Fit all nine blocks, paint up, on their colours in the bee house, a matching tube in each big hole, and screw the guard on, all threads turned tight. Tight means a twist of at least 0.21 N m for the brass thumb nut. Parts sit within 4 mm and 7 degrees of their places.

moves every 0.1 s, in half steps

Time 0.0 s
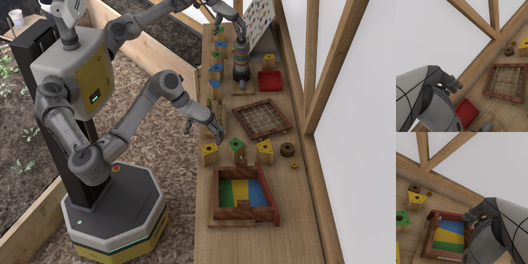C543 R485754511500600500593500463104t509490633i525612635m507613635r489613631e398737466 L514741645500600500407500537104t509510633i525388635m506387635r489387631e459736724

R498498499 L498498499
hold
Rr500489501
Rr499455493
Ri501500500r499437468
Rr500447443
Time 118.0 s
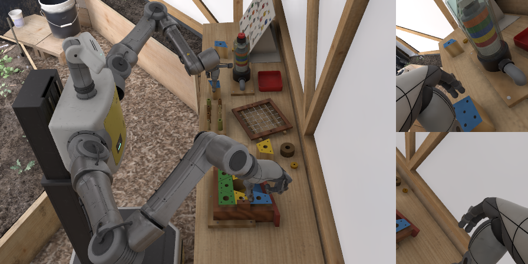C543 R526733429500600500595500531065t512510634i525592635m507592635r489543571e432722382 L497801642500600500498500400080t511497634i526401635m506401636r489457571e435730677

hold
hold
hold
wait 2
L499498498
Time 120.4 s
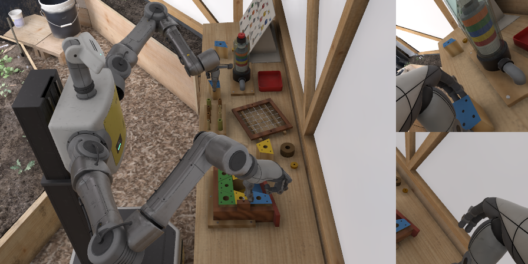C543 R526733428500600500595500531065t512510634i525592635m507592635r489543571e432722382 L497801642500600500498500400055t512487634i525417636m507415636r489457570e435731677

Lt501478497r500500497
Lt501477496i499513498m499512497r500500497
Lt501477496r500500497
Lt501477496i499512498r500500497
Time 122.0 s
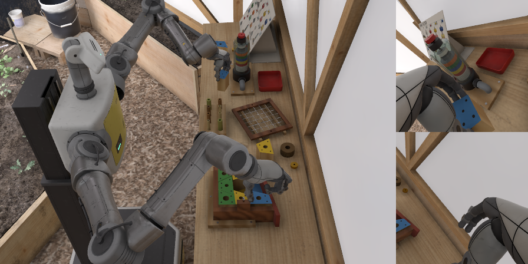C543 R526733429500600500595500531065t512510634i525592635m507592635r489543571e432722382 L507781630499600500447500415054t512487634i526418635m507416635r489453560e435723676

L544498444499576498500t500477497e507508496
L546498441499576498500t500477497e504508501
L546498441499578498500t500477497e506508498
L546498441498578499500t500477497
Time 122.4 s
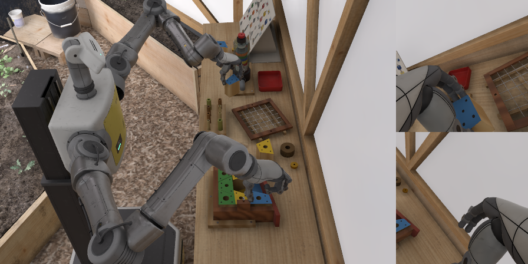C543 R526733428500600500595500531065t512510634i525592635m507592635r489543571e432722382 L517780619499600501410500456054t512487634i526418635m507416635r489453560e436724676

L546498443498576499500t500477497
L546498443498576499500t500477496
L546496443498576499500t499477496
L546496443498578499500t499477497
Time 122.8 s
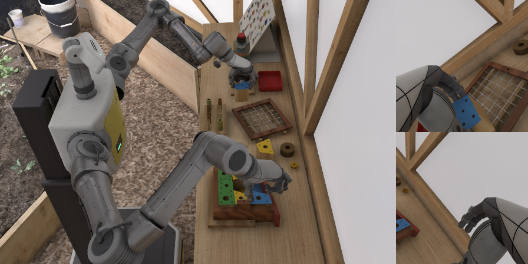C543 R526733429500600500595500531065t512510634i525592635m507592635r489543571e432722382 L527780607499600501400499509054t512487634i526418635m507416635r489453560e440726675

L546496443498578499500t499477497
L547498441498576499500t499477497m500511498
L547496441498576499500t499477496
L545496439498576501500t499477496e571508457
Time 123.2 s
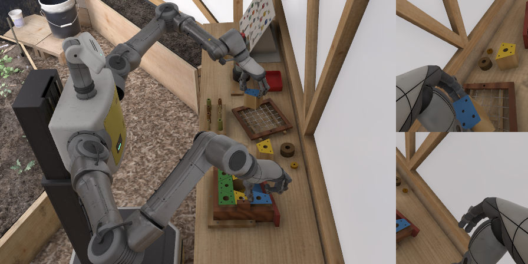C543 R526733429500600500595500531065t512510634i525592635m507592635r489543571e432722382 L537780595499600501420499560054t512487634i526418635m507416635r489453560e450729670

L540496428498576501500t499477496e580512446
L535496413498576499500t499477496e589518433
L524496395498572499500t499477496
L511494380499566498500t499477497
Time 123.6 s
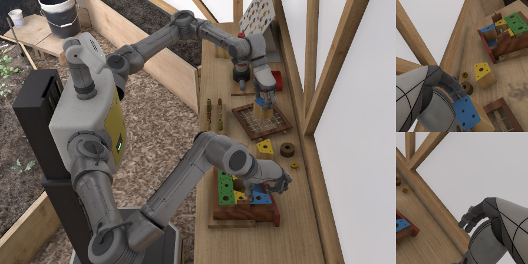C543 R526733429500600500595500531065t512510634i525592635m507592635r489543571e432722382 L544780579499600500456499590054t512487634i526418635m507416635r489453560e467732657

L496494370499556498500t499477497
L483494370500544500500t499477496
L473494370500532500500t499477496e563506413
L469494371499524498500t499477496e552502419
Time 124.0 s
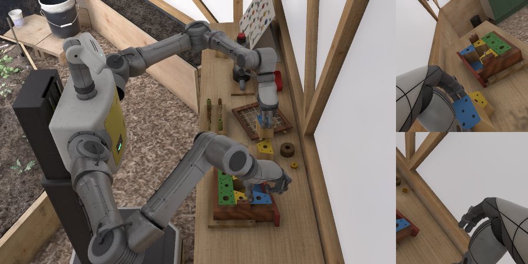C543 R526733428500600500595500531065t512510634i525592635m507592635r489543571e432722382 L541779548499600501491499600054t512487634i526418635m507416636r489453560e482735639

L466496374499520498500t499477496e543500419
L464496375498518501500t498477496
L462496376498518501500t498477497
L462494376498518501500t498477497
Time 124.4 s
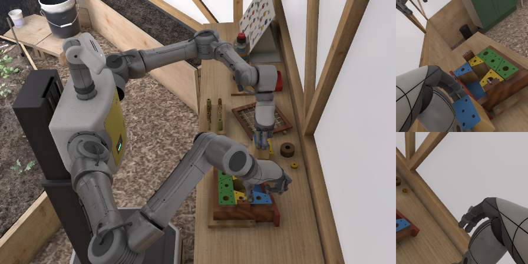C543 R526733428500600500595500531065t512510634i525592635m507592635r489543571e432722382 L534778521499600501505499600054t512487634i526418635m507416636r489453560e491735622

L466494387499516498500t498477496e531500406
L471496404499514498500t498477496i499511498e522496417
L478500431498510499500t498477496
L485508461t498477496
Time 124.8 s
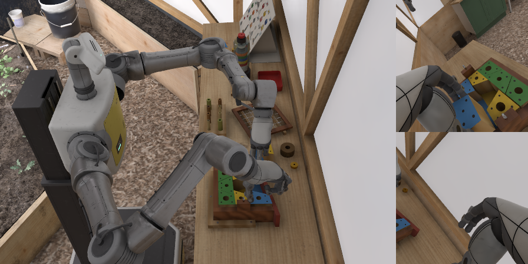C543 R526733428500600500595500531065t512510634i525592635m507592635r489543571e432721382 L529779502499600501514499599054t512487634i526418635m507416636r489453560e495735605

L494510485498502501500t498477496
Lt498477496
Lt498477496
L496496501t498477496
